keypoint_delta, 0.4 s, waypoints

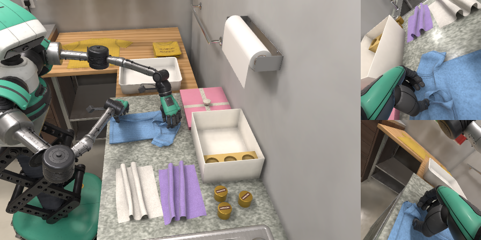R -292 860 1055, -2 98 22, -10 -22 97, 28, tips 15 25 124, 21 68 125, 4 69 125, -12 69 122, -28 71 110. L -59 861 1015, -8 99 12, -49 -14 86, 28, tips 15 -25 124, 21 -69 125, 4 -68 125, -13 -69 122, -28 -71 109. Base. Camera 890, 0 64 77, 100 0 0

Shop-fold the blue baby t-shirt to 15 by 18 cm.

R500496501502500476501506486t500500500i500500500m500500500r500499501l500500500 L500497498503502492504498492t500500500i500500500m500500500r500499500l500500500 B500500500
